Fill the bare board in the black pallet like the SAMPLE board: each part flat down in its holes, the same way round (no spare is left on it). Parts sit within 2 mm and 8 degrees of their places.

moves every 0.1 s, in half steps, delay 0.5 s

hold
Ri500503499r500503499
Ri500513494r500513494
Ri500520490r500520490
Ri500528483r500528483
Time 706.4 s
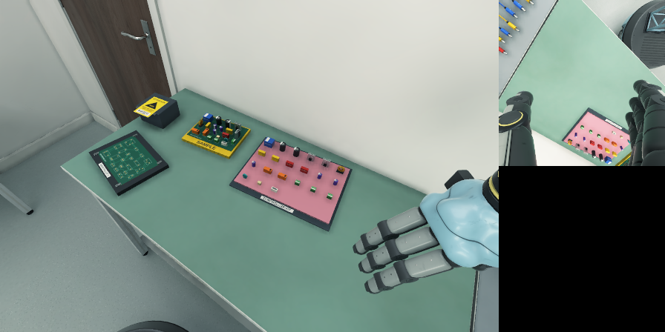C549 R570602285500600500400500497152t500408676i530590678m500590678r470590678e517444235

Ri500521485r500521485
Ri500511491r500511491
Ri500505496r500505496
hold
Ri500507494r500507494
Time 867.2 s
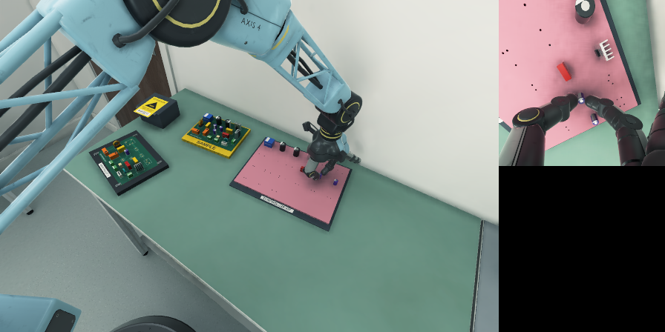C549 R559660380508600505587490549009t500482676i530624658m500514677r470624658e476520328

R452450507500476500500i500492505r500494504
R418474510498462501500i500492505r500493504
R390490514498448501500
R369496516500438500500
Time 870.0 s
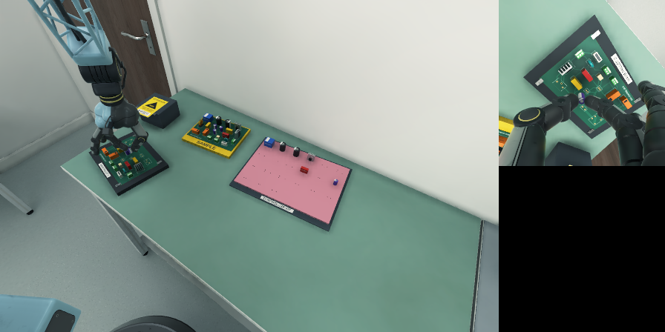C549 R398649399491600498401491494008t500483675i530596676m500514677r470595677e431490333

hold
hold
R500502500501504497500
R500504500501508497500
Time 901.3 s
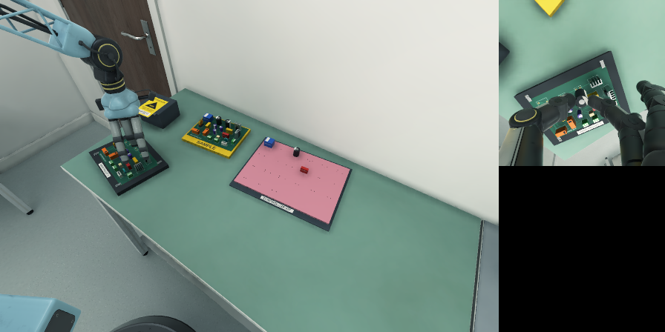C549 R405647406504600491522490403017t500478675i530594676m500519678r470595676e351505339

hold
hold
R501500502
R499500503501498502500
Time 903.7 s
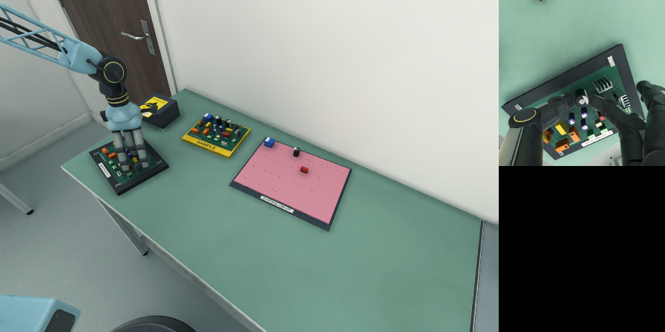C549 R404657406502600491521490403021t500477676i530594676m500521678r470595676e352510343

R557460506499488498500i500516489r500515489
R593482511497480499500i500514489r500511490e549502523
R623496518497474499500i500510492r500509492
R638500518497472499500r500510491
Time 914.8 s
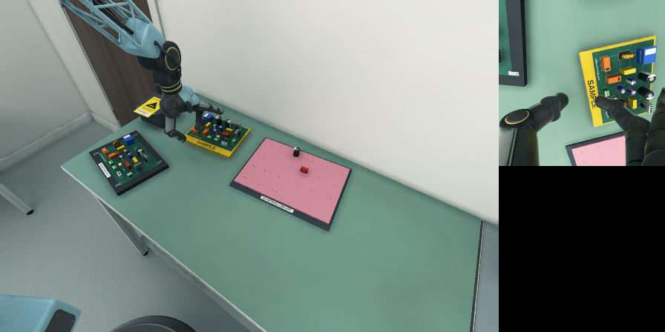C549 R451646416509599510562487577042t500466676i530622659m500532678r470624657e408492340

R580500491500438500500
R583500492500436500500
R590500492498432501500e593530471
R594500491498428501500e593540471
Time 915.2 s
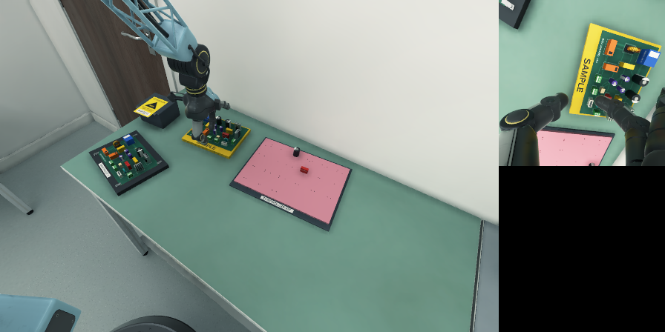C549 R467646414503599512524487596042t500466676i530622659m500532678r470624657e430492335

R599500491500424500500e594546468
R601502490500422500500
R601500490500422500500
R602502491500422500500
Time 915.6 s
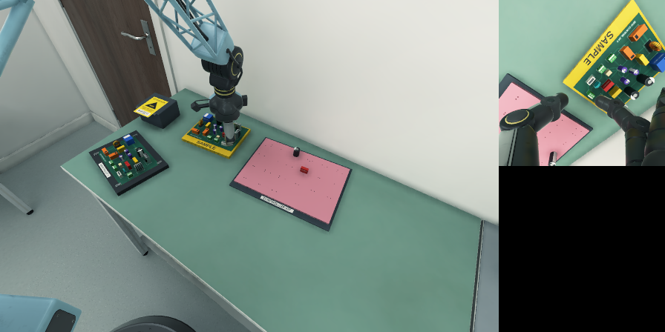C549 R485646412498599512476488596042t500466676i530622659m500532678r470624657e450496329

R602502491502422499500
R599502491501422497500
R596504490501424497500e556574487
R588510493501428497500e553578487
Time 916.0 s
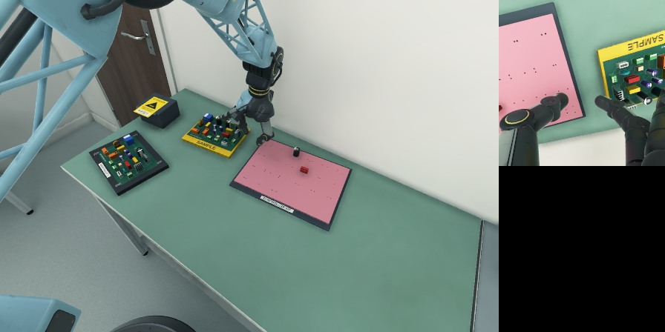C549 R506646410492599507426489566042t500466676i530622659m500532678r470624657e470506323

R572522494501444497500e541572493
R548528497501462497500e523554502
R522522500499480498500
R507512500
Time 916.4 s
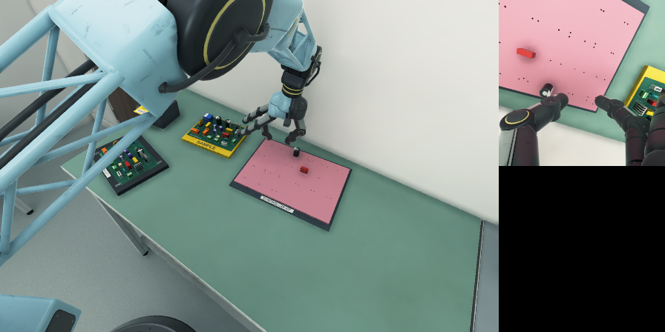C549 R528646408490599501401490512042t500466676i530622659m500532678r470624657e486520318

R500506500
R498502501502500499500
hold
hold
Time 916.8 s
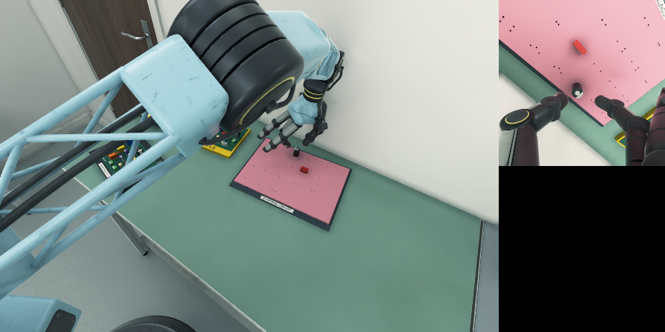C549 R543651407490599498404490474042t500466676i530622659m500532678r470624657e495536316

R500508500500498500500t500503500i500503498m500497500
R499516503500496500500t500506500m500494500
R499522503
R500522500t500502499i500501499m500497499
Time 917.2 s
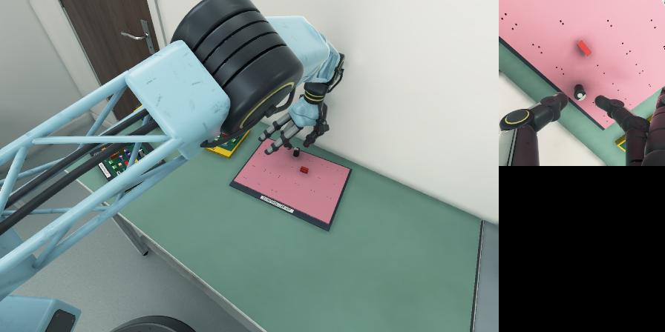C549 R543652407491600498404490473042t500466676i530622659m500532678r470624657e495538317

R499516498t500505499i500497502m500492498r500497503
R500510500t500501500i500501500m500498500r500501500
Rt500504499i500499501m500495499r500498502
Rt500500501i500502498m500503501r500501499
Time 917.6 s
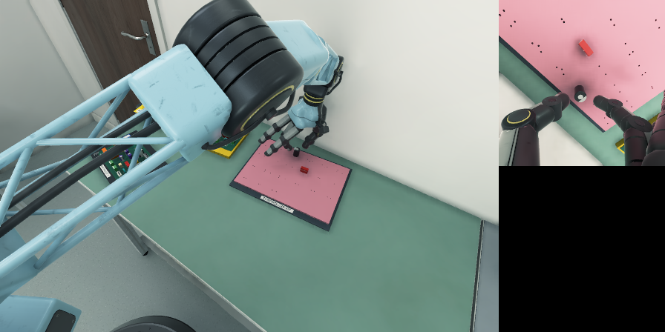C549 R543654407491600497405490472035t500469676i530624658m500528678r470624657e496539317

hold
Rr500504496
Rt500502500m500498500r500503497
Rt500505500m500495500
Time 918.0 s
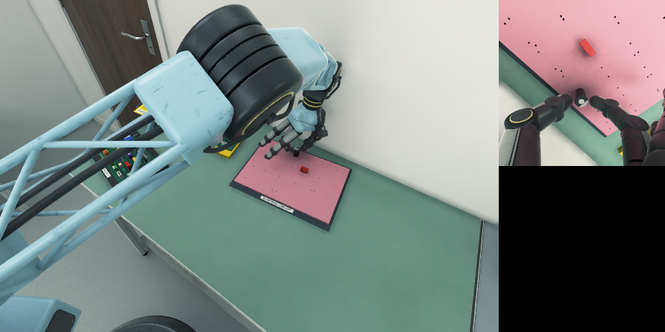C549 R543658407491600497405490472027t500473676i530623658m500523678r470625657e496541318

Rt500506500m500495500
Rt500506500m500495500
Rt500506500m500495500
Rt500502499m500498499
Rt500504498i500499502m500493497r500502498
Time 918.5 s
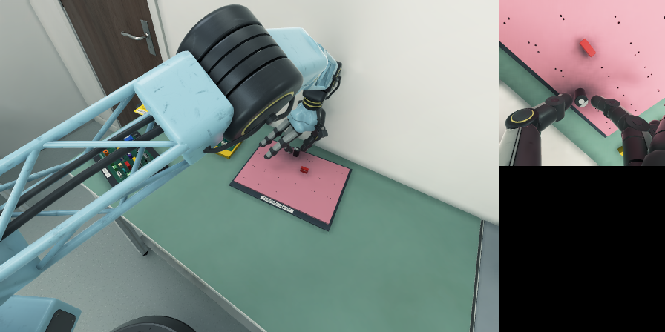C549 R543658407491600498405490472028t500473676i530624657m500524678r470622660e496541318

Rt500506497i500496504m500489495r500498501
R498496501t500508497i500493506m500488496r500494505
R498486501i500493506r500493505
R497474499i500492506r500495504
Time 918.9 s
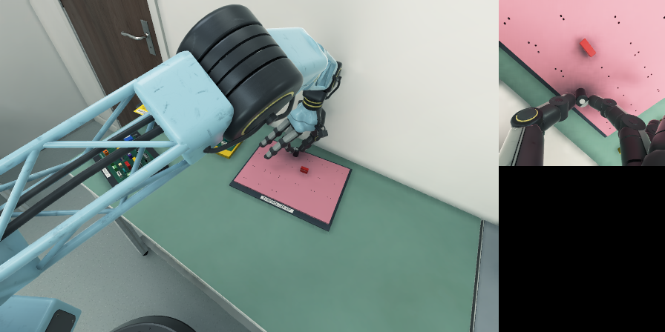C549 R543658407491600498405490472018t500479677i530624657m500520679r470621660e496541318

R492448498i500492506r500496503
R478428500500502500500i500492506r500494504
R444434503500504500500i500492505r500497502
R410456504498506501500i500492505
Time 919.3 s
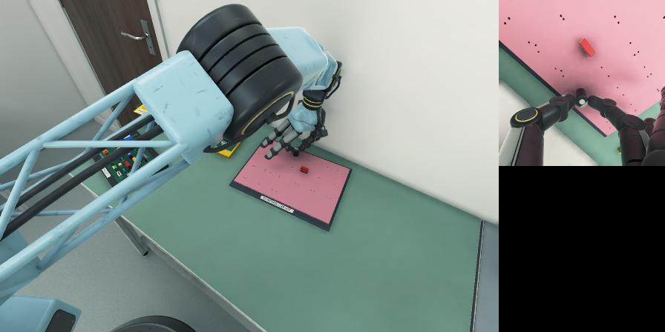C549 R543657407491600497405490472017t500479676i530620661m500519678r470614666e496541318

R380478506498508501500i500492505r500499501
R364492507500508500500i500492504r500498501
R357498507500510500500
R356498505499510503500
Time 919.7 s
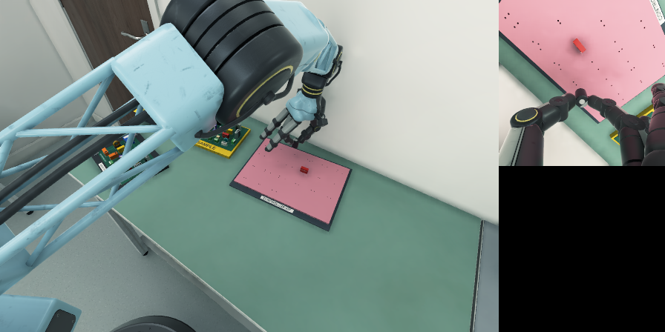C549 R539645407491600498404491473017t500479676i530611668m500519678r470608670e494533316

R356498505499510503500i500495502r500498501
R357500507499510503500r500497502
R357500507499508503500e448464519
R357498507498508501500e446466520
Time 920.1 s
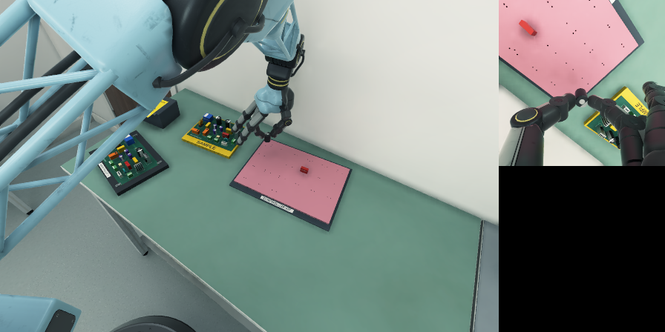C549 R512641408492600499403491479017t500479676i530600674m500519678r470606671e485517315

R356498505498510501500r500500499
R356500505499510503500
R357500507501510502500r500499500
R358498506500510500500r500495502
